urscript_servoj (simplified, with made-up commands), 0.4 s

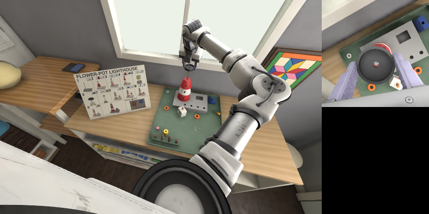R joints 33 100 -85 81 -98 87 58, 893 67 297, 34 -7 -94, -17 -98 1, 57. Torso joints 671. Base. Camera 242 24 697, 60 20 -78, 32 -95 0
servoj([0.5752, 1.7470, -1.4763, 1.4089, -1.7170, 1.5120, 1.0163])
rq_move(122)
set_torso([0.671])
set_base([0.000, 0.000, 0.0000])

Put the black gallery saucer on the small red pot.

servoj([0.5833, 1.7066, -1.5128, 1.4351, -1.7529, 1.4714, 1.0388])
rq_move(145)
